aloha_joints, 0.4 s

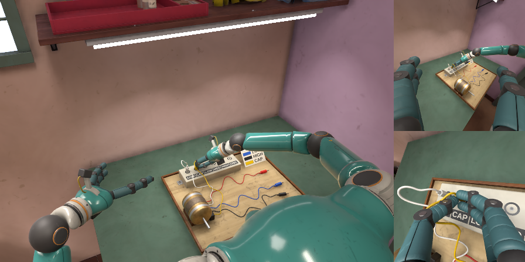R joints 75 45 -72 75 73 -32 130, 664 -81 88, 53 47 -71, 28 -88 -38, 0, tips 0 -10 146, 12 3 144, -12 4 146. L joints 15 47 43 132 -74 73 -98, 376 277 410, 61 -77 -16, -76 -63 14, 126, tips 0 75 145, 12 -74 147, -12 -74 147. Torso joints 468. Base. Camera -230 357 951, 74 -36 -57, -44 -90 0
[0.264, 0.821, 0.758, 2.310, -1.290, 1.268, -1.717, 1.00, 0.000, 0.075, 0.145, 0.012, -0.074, 0.147, -0.012, -0.074, 0.147, 1.317, 0.784, -1.257, 1.307, 1.268, -0.555, 2.275, 0.00, 0.000, -0.010, 0.146, 0.012, 0.003, 0.144, -0.012, 0.004, 0.146, 0.468, 0.000, 0.000, 0.000]

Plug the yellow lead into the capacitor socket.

[0.269, 0.826, 0.765, 2.313, -1.286, 1.267, -1.712, 1.00, 0.000, 0.075, 0.145, 0.012, -0.074, 0.147, -0.012, -0.074, 0.147, 1.354, 0.794, -1.282, 1.313, 1.302, -0.584, 2.278, 0.00, 0.000, -0.001, 0.143, 0.012, 0.002, 0.145, -0.012, 0.002, 0.145, 0.467, 0.000, 0.000, 0.000]
